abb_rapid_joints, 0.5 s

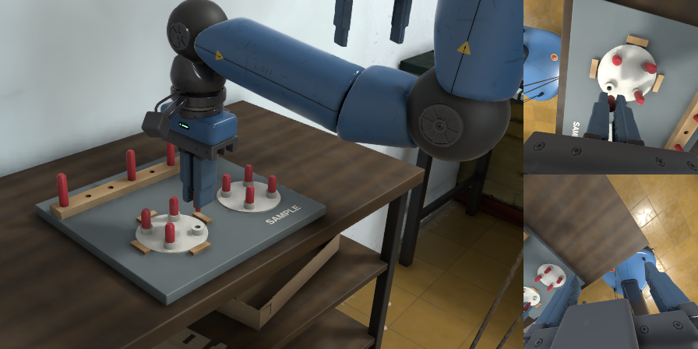R joints -34 34 81 0 -114 34, 525 83 239, 0 0 -100, 0 -100 0, 94. L joints 36 -2 102 0 -100 -96, 357 418 80, 1 0 -100, 86 50 0, 11. Torso joints 832. Base. Camera -366 613 493, 83 -33 -45, -34 -94 5
T_ROB_R: MoveAbsJ [-33.8,33.6,80.8,0.1,-114.3,33.9], vmax, fine, tool0;
T_ROB_R: g_MoveTo 94.0;
T_ROB_L: MoveAbsJ [36.2,-2.1,102.5,0.4,-100.2,-96.0], vmax, fine, tool0;
T_ROB_L: g_MoveTo 11.4;
Set_torso [832.5];
Set_base [0.0,0.0,0.0];

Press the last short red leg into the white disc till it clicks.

T_ROB_L: MoveAbsJ [36.8,-2.6,102.4,0.2,-99.7,-96.6], vmax, fine, tool0;
T_ROB_L: g_MoveTo 0.5;
Set_base [-0.1,0.0,0.0];
